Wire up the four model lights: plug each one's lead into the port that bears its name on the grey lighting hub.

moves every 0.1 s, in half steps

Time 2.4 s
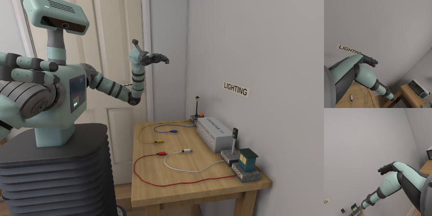C519 R459508308579524556561482423081t513490603i518589604m503590605e371565303 L491507423495514401400500505081t513510603i518411604m503411605e453567500

E584479
E606473
E610472
E594476
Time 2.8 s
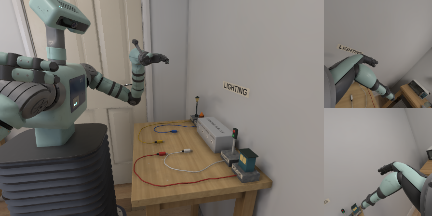C519 R459508308579524556561482423081t513490603i518589604m503590605e371565303 L491507424495514401400500505081t513510603i518411604m503411605e453567500

E562484
hold
hold
hold
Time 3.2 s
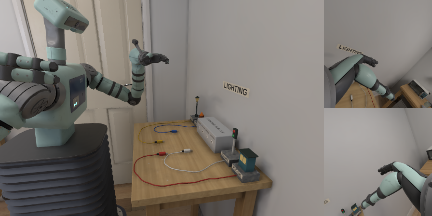C519 R459508308579524556561482423081t513490603i518589604m503590605e371565303 L491507423495514401400500505081t513510603i518411604m503411605e453567500

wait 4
Rm500497500
Ri498500500m500480498
Ri496500500m501457483
Ri495500500m502453463
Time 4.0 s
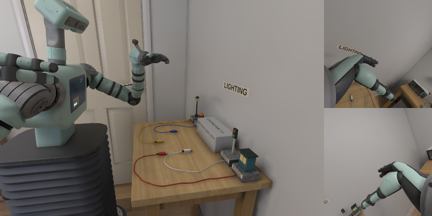C519 R459508308579524556561482423076t513490603i516589604m504569602e371565303 L491507423495514401400500505081t513510603i518411604m503411605e453567500

Rm501469463
Rm501488476
hold
Rm500499495
